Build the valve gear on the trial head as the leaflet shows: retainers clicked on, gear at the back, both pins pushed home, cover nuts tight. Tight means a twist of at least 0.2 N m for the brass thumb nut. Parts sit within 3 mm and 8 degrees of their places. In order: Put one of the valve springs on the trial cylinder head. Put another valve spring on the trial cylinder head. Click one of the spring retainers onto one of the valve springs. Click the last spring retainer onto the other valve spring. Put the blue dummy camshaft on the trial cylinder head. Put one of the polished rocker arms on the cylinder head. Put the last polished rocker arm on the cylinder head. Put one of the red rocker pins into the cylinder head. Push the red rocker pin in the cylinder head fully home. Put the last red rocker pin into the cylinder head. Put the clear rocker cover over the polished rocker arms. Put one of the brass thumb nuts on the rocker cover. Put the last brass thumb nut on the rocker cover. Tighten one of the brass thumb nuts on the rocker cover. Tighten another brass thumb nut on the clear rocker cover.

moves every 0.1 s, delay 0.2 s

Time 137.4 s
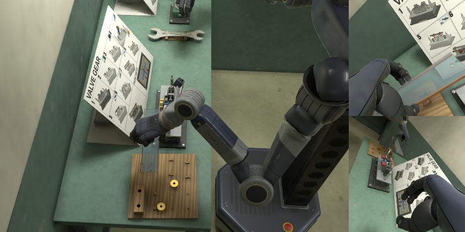C556 R511749535488596474460471413032t515524624i524570625m506570625r490540566l479539559e591744561 L485763411499600500600501500046t515484624i524423625m506423625r490458556l478458551e558756366

L519499549500502500500e482496520
L519500549e481496524
L518502548e482495526
L516503546500502500500
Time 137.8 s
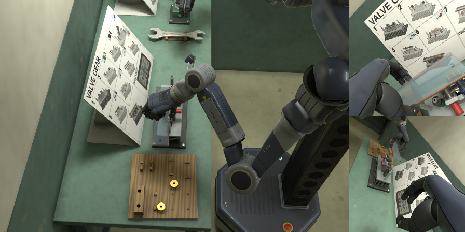C556 R511749535488596474460471413032t515524624i524570625m506570625r490540566l479539559e591744561 L492763434500600500600500497046t515484624i524423625m506423625r490458556l478458551e550755375

L511505536
L505507524
L502504511501500500500
hold
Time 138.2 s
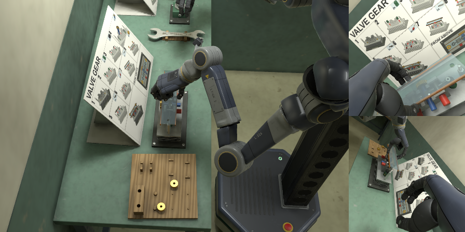C556 R511749535488596474460471413032t515524624i524570625m506570625r490540566l479539559e591744561 L496765451500600499600500496046t515484624i524423625m506423625r490458556l478458551e545753385

hold
hold
L501503498501500499500
L501506497501500498500
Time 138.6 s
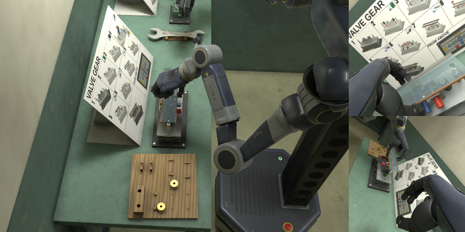C556 R511749535488596474460471413032t515524624i524570625m506570625r490540566l479539559e591744561 L496766452500600500600500496046t515484624i524423625m506423625r490458556l478458551e545753385

L501507497
L501507498
L501508499
L501508499
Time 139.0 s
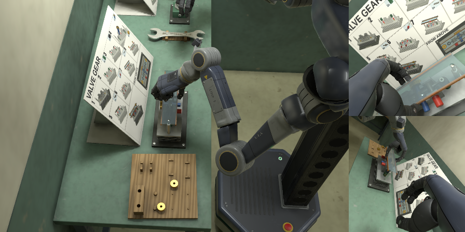C556 R511749535488596473460471413032t515524624i524570625m506570625r490540566l479539559e591744561 L497769451502600501600498496046t515484624i524423625m506423625r490458556l478458551e546755385

L501508499
L501507499
hold
hold
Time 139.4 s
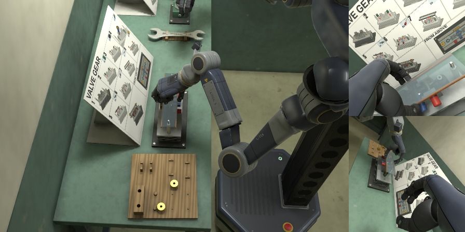C556 R511749535488596473460471413032t515524624i524570625m506570625r490540566l479539559e591744561 L496773451502600501600498496046t515484624i524423625m506423625r490458556l478458551e549757384

hold
L501500499t500491499i500505500m500504499
Lt500499500i500501500m500501500
Lt500501500i500499500m500498500
Lt500502500i500497500m500497500
Lt500503500i500496500m500496500
Lt500505500i500494500m500495500r500501502l500501502
Li500496500m500496500r500503503l500501504
Lr500501506l500501503
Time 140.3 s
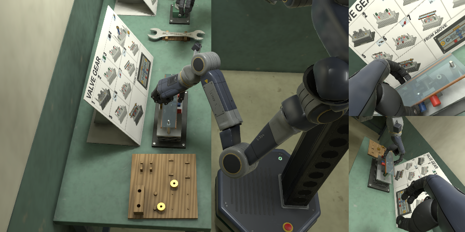C556 R511749535488596473460471413032t515524624i524570625m506570625r490540566l479539559e591744561 L497773451502600501600498496054t515488624i524419625m506419625r490458556l478459551e549757384

Lr500500504l501502503
Lr500501503l501502503
L501493499r500500502
L501481499t500499500r500500502l500500502e488490501
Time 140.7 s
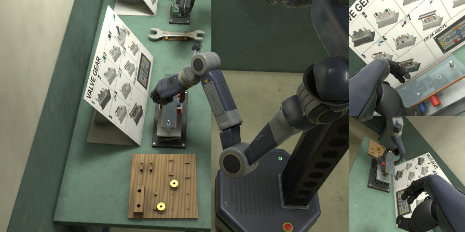C556 R511749535488596473460471413032t515524624i524570625m506570625r490540566l479539559e591744561 L497773451502600501600498496060t515491624i524416625m506416625r490460562l479461556e549757384

L501475490500501500500t500491500i500509500m500508500r500499503l500499502
L502475476500502500500t500488500i500512500m500512500
L503482461500504500500t500488500i500511500m500512500
L503492451500505500500t500498500i500501500m500501500
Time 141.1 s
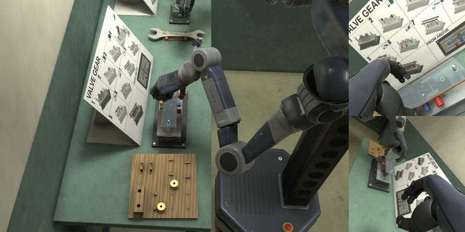C556 R511749535488596473460471413032t515524624i524570625m506570625r490540566l479539559e591743561 L497765448502600500600499495051t515487625i524421625m506420625r490460565l479461559e546754382

L503501446500505500500t501493499i500503500m500503499r500500499l500500499e531512468
L503506446500506500500t500501500i500501500m500501500r500500501l500500501e537513471
L503512448500506500500t500495499i500504499m500505499r500500499l501500500e544515479
L503519451500505500500t499500500i500501500m500501500r500500501l500500501e548516488
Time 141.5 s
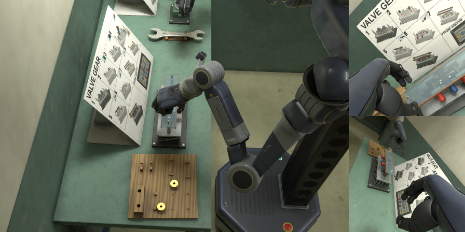C556 R511749535488596473460471413032t515524624i524570625m506570625r490540566l479539559e591744561 L498762430501600500599499489037t515479624i524427625m506427625r490459566l479461559e555757372

L503524452500505501500t500494500i500503500m500502500r500500499l500500499
L503527453500505501500t500500501i500500501m500499501r500500501l500500501
L502528454499505501500
L502528454499506500500
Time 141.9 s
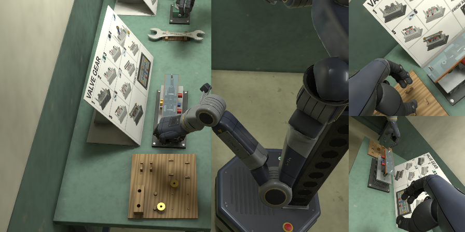C556 R511749535488596473460471413032t515524624i524570625m506570625r490540566l479539559e591744561 L500772405501600501598500479029t515475624i524431625m506431625r490460565l478461559e582766369

L502524460500505500500
L502517470500503501500e513502503
L502510481499502500500l500500499
L502504492499501500500
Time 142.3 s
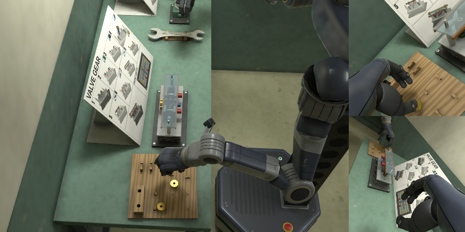C556 R511749535488596474460471413032t515524624i524570625m506570625r490540566l479539559e591744561 L500783387500600501596500472031t515476625i524430626m506430625r490460566l479461560e593769373

hold
hold
hold
hold
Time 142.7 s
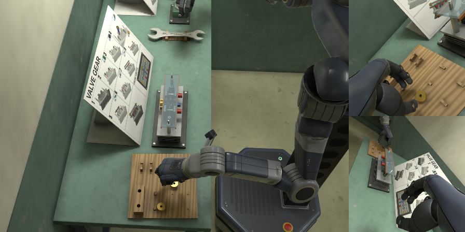C556 R511749535488596474460471413032t515524624i524570625m506570625r490540566l479539559e590744561 L501785384500600500596500470031t515476625i524430626m506430625r490460566l479461559e593769373

L501511500
L501522501
L501524500
L501520500
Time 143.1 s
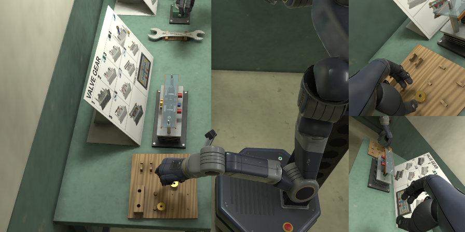C556 R511749535488596474460471413032t515524624i524570625m506570625r490540566l479539559e590744561 L501787384500600500596500470031t515476625i524430626m506430625r490460566l479461559e594770374

L501516500
L501511499
L501505499
L501501499
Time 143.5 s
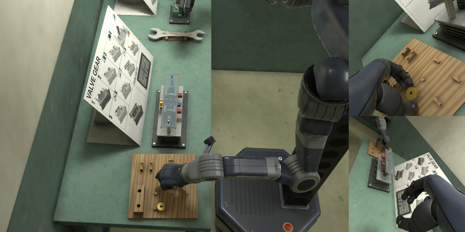C556 R511749535488596474460471413032t515524624i524570625m506570625r490540566l479539559e590744561 L501797384500600500595500470031t515476625i524430626m506430625r490460566l479461559e597772383

hold
hold
Lt500494500i500507500m500505500
hold
Lt500494500i500507500m500506500
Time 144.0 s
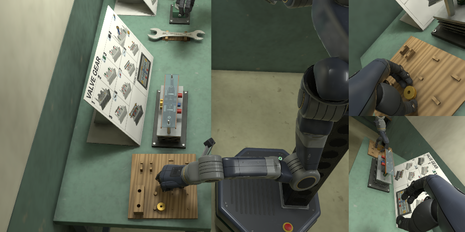C556 R511749535488596474460471413032t515524624i524570625m506570625r490540566l479539559e590744561 L501798384500600500596500470029t515475625i524432626m506431626r490460566l479461559e597772383

Lt500500499i500502499m500506499
Lm500506500
Lt501493498i499505498m500501499r500500499
Lt501485497i499507499m500502499r500500497l500500498
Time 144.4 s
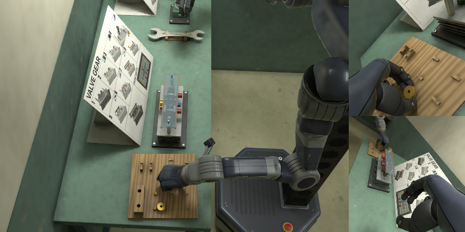C556 R511749535488596474460471413032t515524624i524570625m506570625r490540566l479539559e590744561 L501798384500600500596500470023t515474625i524436626m506437626r490460566l479461559e597772383

Lt501482496i499508499m500503498l501500497
Lt501485496i499509498m500505498r500500497
Lr500500497l501499498
Ll500500498
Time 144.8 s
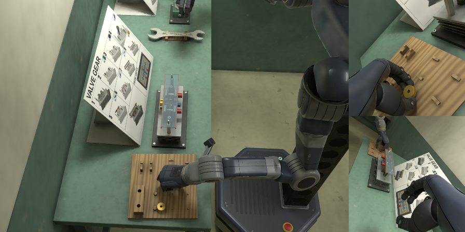C556 R511749535488596474460471413032t515524624i524570625m506570625r490540566l479539559e590744561 L501798384500600500596500470020t515471624i524436626m506436625r490460564l479461557e597772383

Lm499506497r500500497l500500498
hold
L501496499t502485496i498510497r500500497l500499498
L501491499l500499498
L501482503500501500500t502484496r499499497l500499498
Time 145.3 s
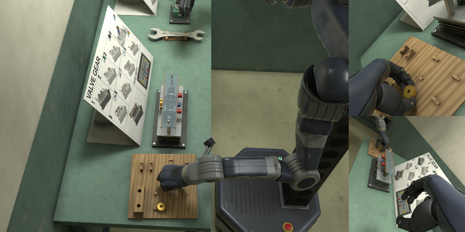C556 R511749535488596474460471413032t515524624i524570625m506570625r490540566l479539559e590744561 L501798384500600500596500470019t514471624i525436626m506437625r491460560l479460554e597772383

L501471508500502500500l500499498
L501465517500504500500i498510497
L500464529500507500500t502483495i498511497m500506498r500499499l500499499e478489468
L500464536500509500500r500498499
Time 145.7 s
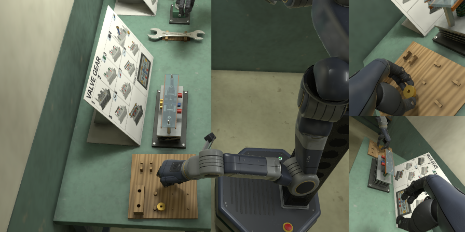C556 R511749535488596474460471413032t515524624i524570625m506570625r490540566l479539559e590744561 L501790386500600500595500469019t515471625i525437626m506437625r490459557l478459552e595771378

L501464537500509500500
L501466539501509500500t503482494i497512496m500507497
L500470541501509500500
L500477545501509500500
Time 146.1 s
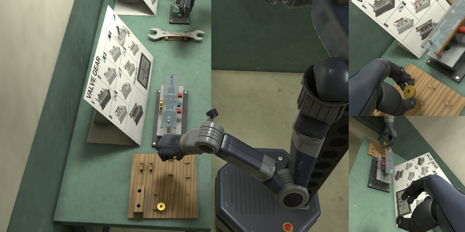C556 R511749535488596474460471413032t515524624i524570625m506570625r490540566l479539559e590744561 L500772403500600499590500456019t515471625i525437626m506437625r490457556l478458551e578763363

L501486548500509500500e463485502
L501493550500509500500e466487507
L500498551501509500500e468489513
L500500551501509500500
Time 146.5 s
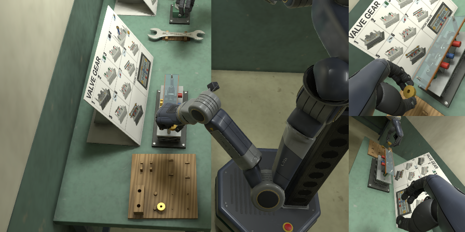C556 R511749535488596474460471413032t515524624i524570625m506570625r490540566l479539559e591743561 L499763424500600499583499444019t515471624i524437626m506437625r490457556l478458551e561756363

L501500550501509501500
L501500550501509501500
L501501550500509500500
L500501550501509500500e475486527
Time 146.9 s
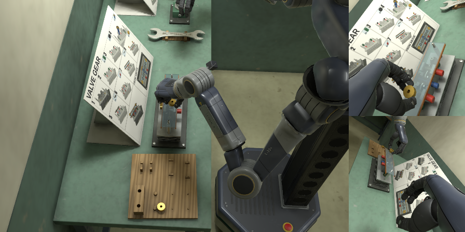C556 R511749535488596474460471413032t515524624i524570625m506570625r490540566l479539559e591744561 L499763447500600500574499433019t515471624i524437626m506437625r490457556l478458551e548752372

L500502549501509501500e478486528
L501502542501507501500e483488526
L501501531501505500500
L500500517501503500500t501482495m501506498
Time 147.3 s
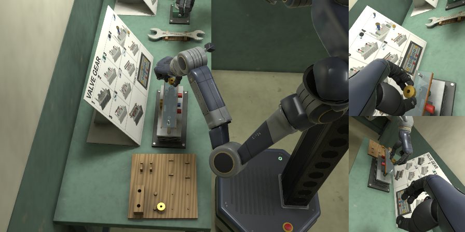C556 R511749535488596474460471413032t515524624i524570625m506570625r490540566l479539559e591744561 L498764470500600499564499423019t515471624i524437626m506437625r490457556l478458551e537746384

L500500505
hold
L501500498
hold
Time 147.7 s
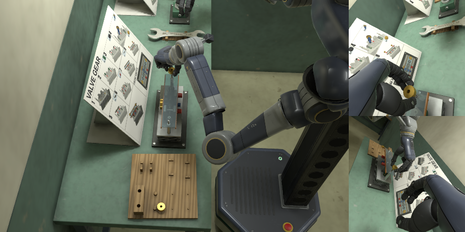C556 R511749535488596474460471413032t515524624i524570625m506570625r490540566l479539559e591744561 L498765477501600500561500421019t515471625i524437626m507437625r490457556l478458551e536745388

hold
L501502497501500499500
L500504495501500498500
L500505496501500498500
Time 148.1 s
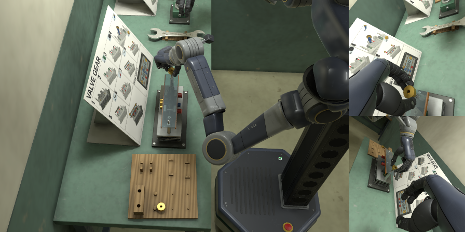C556 R511749535488596473460471413032t515524624i524570625m506570625r490540566l479539559e591744561 L498765477501600501561500421019t514471625i524437626m507437625r490457556l478458551e536745387

L501505498
L501506499
L501505499
hold
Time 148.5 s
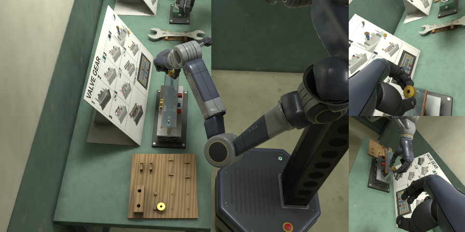C556 R511749535488596473460471413032t515524624i524570625m506570625r490540566l479539559e591744561 L497768476503600502561499421019t514471625i524437626m507437625r490457556l478458551e538746387

hold
hold
L501500498501522500500
L501500498501543501500
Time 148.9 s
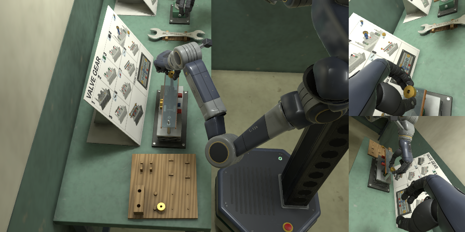C556 R511749535488596473460471413032t515524624i524570625m506570625r490540566l479539559e591744561 L498769476503600502561499421019t514471625i524437626m507437625r490457556l478458551e538747387

L500499498502550501500
L500499498502551501500
L501499498502552501500
L501499498502551501500
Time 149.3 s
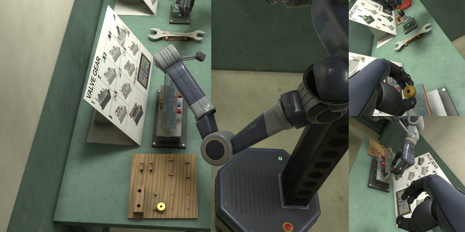C556 R511749535488596474460471413032t515524624i524570625m506570625r490540566l479539559e591744561 L497769476503600501495501400019t515470625i524436626m507436625r490457556l478458551e532740388

L501499498502535500500
hold
L501498498500503500500
hold
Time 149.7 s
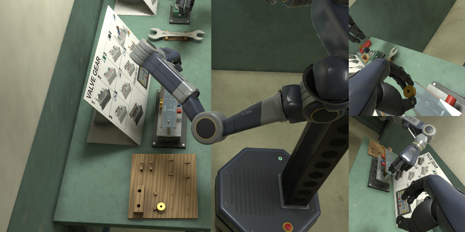C556 R511749535488596473460471413032t515524624i524570625m506570625r490540566l479539559e591744561 L497769476503600502447503415019t515470625i524436626m507436625r490457556l478458551e527733397

hold
L501499498t502485496i498511497
Lt501494499i499505499m500503499
Lt500501500i500499500m500499500
Lt500502500i500498500m500498500
Lt500503500i500497500m500497500
Lt500504500i500497500m500496500
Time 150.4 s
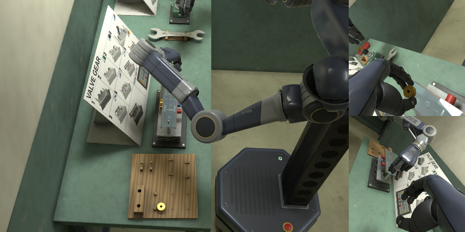C556 R511749535488596473460471413032t515524624i524570625m506570625r490540566l479539559e591744561 L497769476503600501446503416021t515471625i524435627m507435626r490457556l478458551e527732397

Lt500504500i499495499m500495500r500501504l501502502
Li499497499m500497500l500501503
Li500499499m500500499r500502507l501502506
Lm500501500l500500504
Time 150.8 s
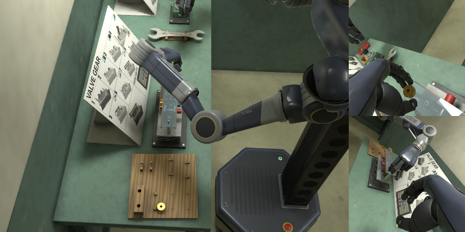C556 R511749535488596474460471413032t515524624i524570625m506570625r490540566l479539559e591744561 L497769476503600501446503416030t515475625i524431626m507430626r490458557l478459551e527732397

Li500501500r500499503l500500502
L501490498r500500502l500500502
L501478496r500500502
L500479480500496500500r500501502e498496481
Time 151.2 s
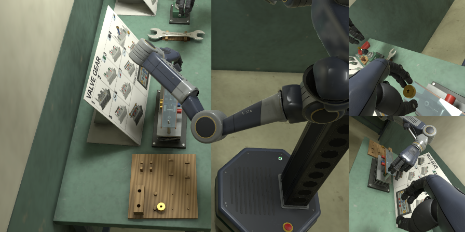C556 R511749535488596473460471413032t515524624i524570625m506570625r490540566l479539559e591744561 L497768476503600501446503416031t515476625i524430625m507430626r490459563l478460557e527732397

L498489459500492500500l500500501
L496496446500490500500
R501498497 L496498443500489500500
R498499486502499499500 L497499444499489500500l501501501e517511460
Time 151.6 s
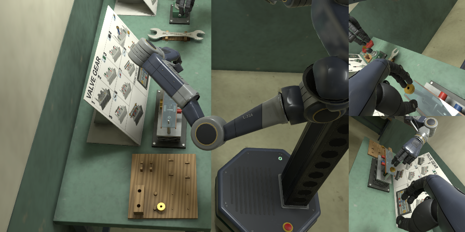C556 R511749535488596473460471413032t515524624i524570625m506570625r490540566l479539559e591744561 L497761464503600502453503412031t515476625i524430625m507430626r490460565l478460559e529734384

R494500472504498499500 L497500446499490500500e518508463
R490502459505498498500e485498499 L496501445499490500500
R488504450506497497500e479496499 L495503445499489500500
R487506447507497497500e474496498 L496507445499489500500
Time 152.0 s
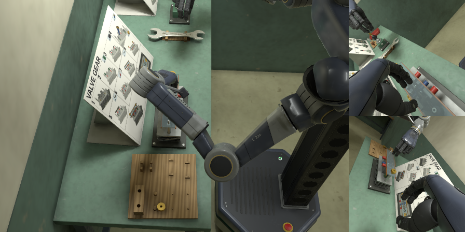C556 R509749527490597477461475411032t515524624i524570625m506570625r490540566l479539559e587743560 L495761439502600502469502405031t515476625i524430625m507430626r490460566l479461560e538739367

R488508447507497498500e471496496 L496512446500490501500
R488509448507497498500e468495493 L497516448500490501500
R488510448506497498500e465493491 L497518449499489500500
R488511449506496498500 L496519449499489500500
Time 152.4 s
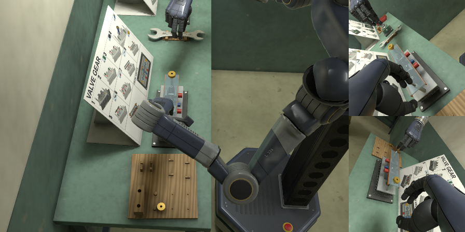C556 R504752504495599487465486407032t515524624i524570625m506570625r490540566l479539559e574741558 L493766415501600502485502401031t515476625i524430625m507430626r490460566l479461560e550744356

R488511451506497498500 L496519449499490500500
R491508459505498498500 L497519449499490500500
R494506471504498499500 L497519450499489500500
R497503485 L497519451499489501500e514499490
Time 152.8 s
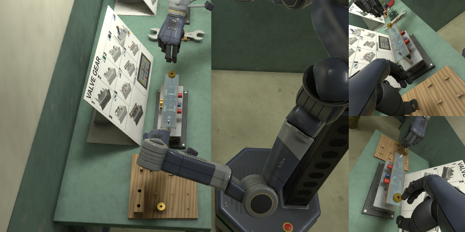C556 R499757484499600496469496405032t515524624i524570625m506570625r490540566l479539559e562738554 L492773395501600501500501400031t515476625i524430625m507430626r490460566l479461560e558747352

R500500496 L497518452499490501500e511497490
L498514460499492501500e506497493
R502500501500500500500 L499510472499494500500
R501500501 L499505485
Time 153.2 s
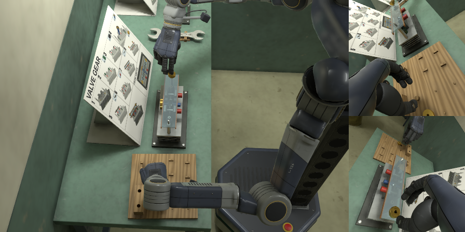C556 R498758476500600500470500404032t515524624i524570625m506570625r490540566l479539559e555737550 L491782372500600501516501401031t515476625i524430625m507430626r490460566l479461560e566748348

hold
hold
L501499501
hold
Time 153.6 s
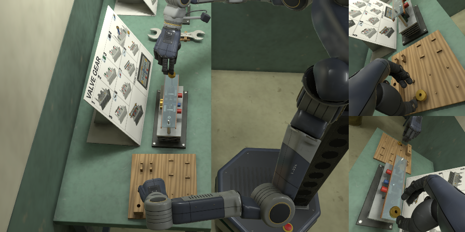C556 R498759476500600500470500404032t515524624i524570625m506570625r490540566l479539559e555737550 L490785364500600500521500402031t515476625i524430625m507430626r490460566l479461560e566747347

hold
R501499501 L501499501
L501499502
R501499501
hold
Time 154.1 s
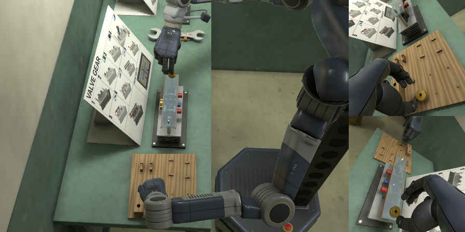C556 R498758476500600500470500404032t515524624i524570625m506570625r490540566l479539559e555737550 L490785364500600500521500402031t515476625i524430625m507430626r490460566l479461560e566747347

hold
R501508500 L502510501
R500517499 L503521502
R500518499e504506499 L503524502
R500515500 L502520501
